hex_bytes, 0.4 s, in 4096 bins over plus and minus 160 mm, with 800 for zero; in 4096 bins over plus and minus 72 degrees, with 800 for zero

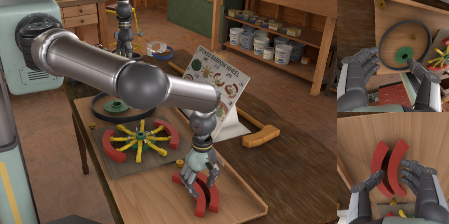R 98 752 851, 1 100 -1, -92 1 -39, 37, tips 0 -28 145, 23 26 147, 0 27 147, -23 26 147. L -205 630 1628, 2 97 -24, 44 -23 -87, 64, tips 0 42 145, 23 -39 147, 0 -39 147, -23 -39 147. Base. Camera 1587, 0 49 87, 100 0 0

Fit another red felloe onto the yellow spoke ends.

6D87F886D7FF8007F2B5A8008008008008008008008008008008008008008008008008008007D5800800800800800800800800800800800800800800800
